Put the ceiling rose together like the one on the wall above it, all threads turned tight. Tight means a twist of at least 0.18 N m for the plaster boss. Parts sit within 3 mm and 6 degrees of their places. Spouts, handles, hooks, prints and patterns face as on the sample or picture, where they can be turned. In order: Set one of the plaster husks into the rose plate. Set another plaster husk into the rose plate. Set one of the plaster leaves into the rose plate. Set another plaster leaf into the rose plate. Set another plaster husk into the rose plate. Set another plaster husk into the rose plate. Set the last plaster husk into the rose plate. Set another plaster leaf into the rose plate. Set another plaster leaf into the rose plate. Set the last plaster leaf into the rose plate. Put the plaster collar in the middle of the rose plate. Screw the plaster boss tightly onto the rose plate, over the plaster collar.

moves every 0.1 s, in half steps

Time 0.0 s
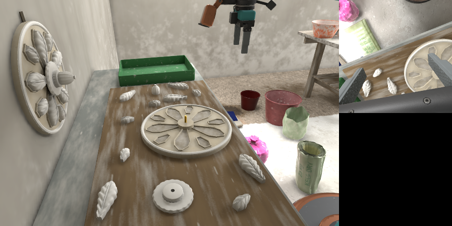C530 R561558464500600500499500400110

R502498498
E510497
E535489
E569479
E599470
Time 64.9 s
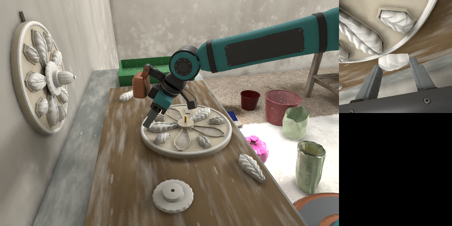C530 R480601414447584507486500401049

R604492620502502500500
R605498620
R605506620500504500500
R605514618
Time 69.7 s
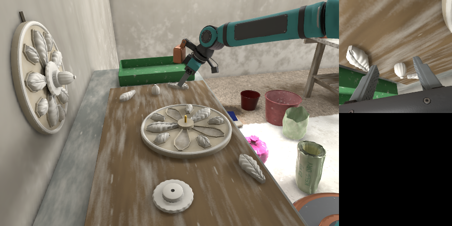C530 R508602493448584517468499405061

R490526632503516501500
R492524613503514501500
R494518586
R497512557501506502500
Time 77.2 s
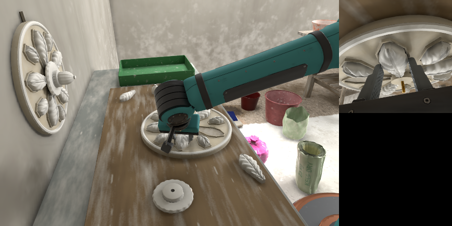C530 R506612403510583555401501517044

R502500500498502500512
hold
hold
R502498502500500500500
R502488500
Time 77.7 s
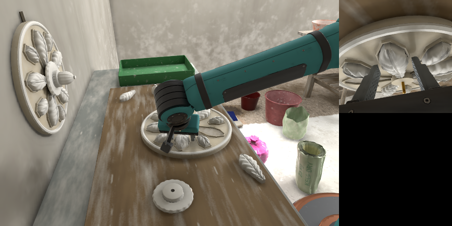C530 R506612403511583554402501518056

R502472500
R513450494500496500500
R531430482498490500500
R561428465496482501506
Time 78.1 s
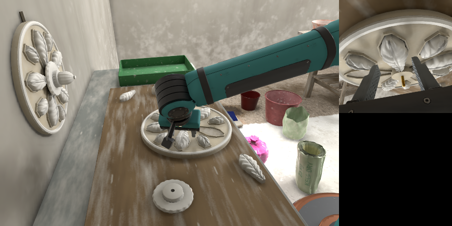C530 R507607402510583554401501516056

R591442447492474503500
R612468434490466501500
R623494427490462501500
R628512424490460501500
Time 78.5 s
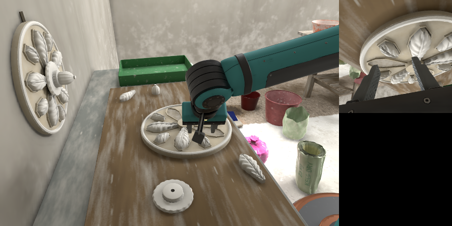C530 R522600394501586552400501501056

R628524425490460500500
R626530426488462499500
R618534432488466499500
R600532441490470498500
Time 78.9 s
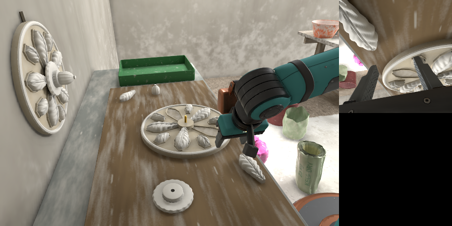C530 R541604382491588546402500480062

R579526455492478498500
R553518470494484499500
R530508483
hold
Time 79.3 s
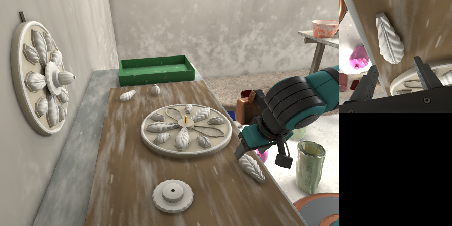C530 R551608376486590542405500470062

hold
hold
R502508501
R502518501
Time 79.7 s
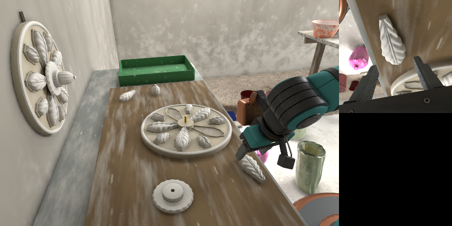C530 R552608376486590542405500469062

R501532503
R501538503
R502534501
R500524500
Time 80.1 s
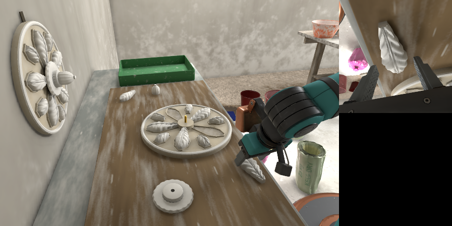C530 R552614376486590542405500469062

R502514501
R502506501
hold
R502498501500500500460
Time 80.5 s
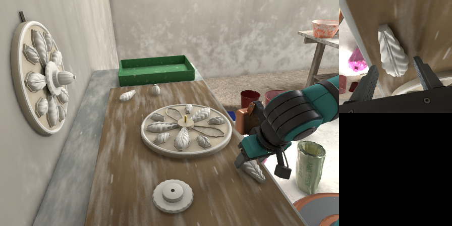C530 R552615376486590542405500469062

R500498500500500500460
R502498501500500500460
R502498501500500500490
R503498499500500500490
R503498499500500500490
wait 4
R496484507
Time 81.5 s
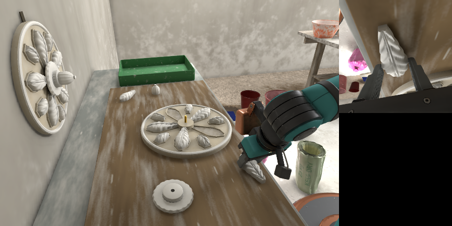C530 R552615376487590542405500469045

R488468517
R472448541500498500500
R454436565500496500500
R436432588500494500500
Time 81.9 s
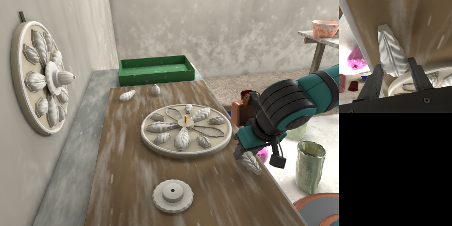C530 R548609381486590541405500469045

R424434603502494501500
R419440614502492501500
R415446621502492501500
R413452624502492501500
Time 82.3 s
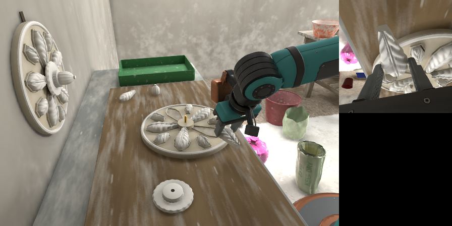C530 R536600397485590541406501465045

R411458625501492503500
R409466626501492503500
R409472625501492503500
R407482626502492501500
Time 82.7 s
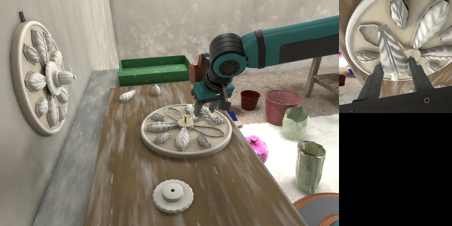C530 R522595416483590540408500461045

R408490626502492501500
R408504626502492501500
R411520625
R421546609502494501500
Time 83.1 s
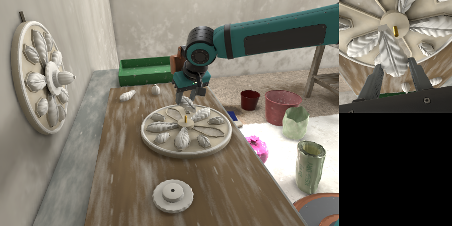C530 R508595435482590539410500457045

R436566589
R456570559502496501500
R477560533
R490538511501498503500
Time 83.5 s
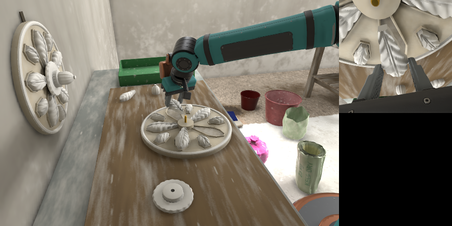C530 R499604447481590539410500456045

hold
R501504498
hold
hold
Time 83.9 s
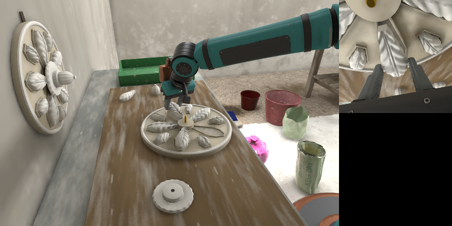C530 R499608448480590539411500455045

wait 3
R502498496
hold
hold
R502504496
R502510496501500498500
R502516496
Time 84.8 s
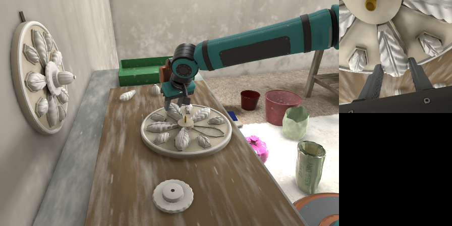C530 R499609447480590539411500455045

R502520496
R502516496
R502512496
R501506498
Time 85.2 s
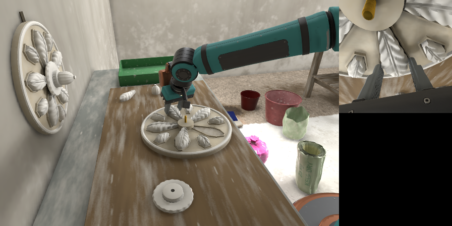C530 R499612447481590539411501455045

hold
hold
R503498499502500501512
hold
hold
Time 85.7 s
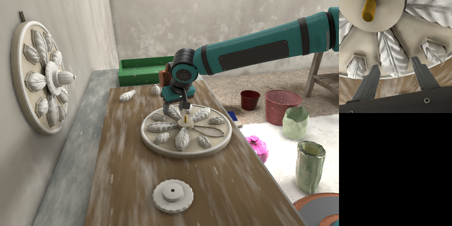C530 R499612447480590540411500455056

hold
R501494498
R501482498
R497464501500502500500
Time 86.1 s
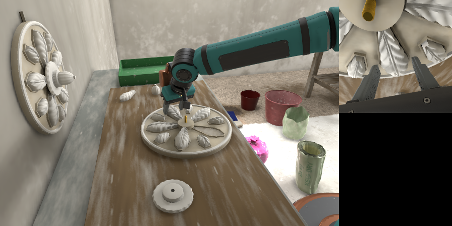C530 R498611447480589540411500455056

R483442516500510500500
R463428533502520501506
R437436556504532502500
R418452570505542502500
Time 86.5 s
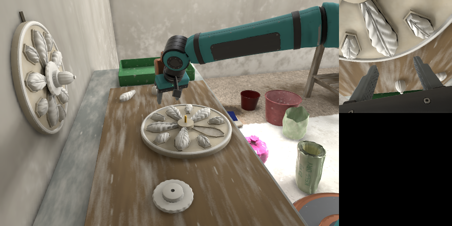C530 R493601452484589543406500465062

R407474581507548503500
R401488585508552503500
R400500587510554503500
R401506588510554502500
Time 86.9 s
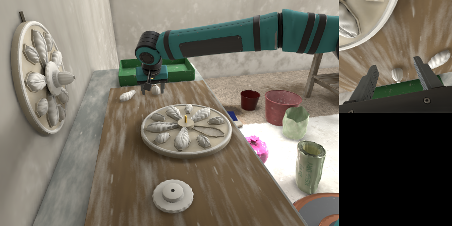C530 R479599464494588548401500488062

R401514586510554499500
R402516587508552498500
R402520586508552500500
R403522583508552499500
